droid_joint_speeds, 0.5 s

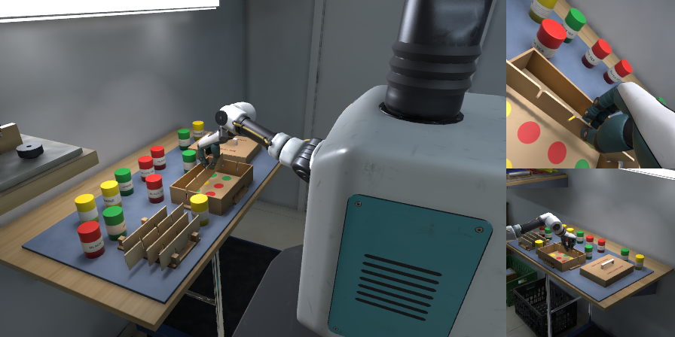R joints 29 44 70 49 -65 -22, 538 -557 87, 5 -6 -100, 99 9 4, 0, tips 15 41 124, 23 55 125, 5 53 125, -10 43 56, -22 42 51. Torso joints 446. Base. Camera 18 315 603, 34 -82 -46, -92 -39 1

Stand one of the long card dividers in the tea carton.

[0.03, -0.03, -0.16, 0.07, 0.07, -0.10, 1.00, 0.000, 0.000, 0.000, 0.000, 0.000, 0.000, 0.000, 0.000, 0.000, 0.000, 0.000, 0.000, 0.000, 0.000, 0.000, 0.000, 0.000, 0.000, 0.000]
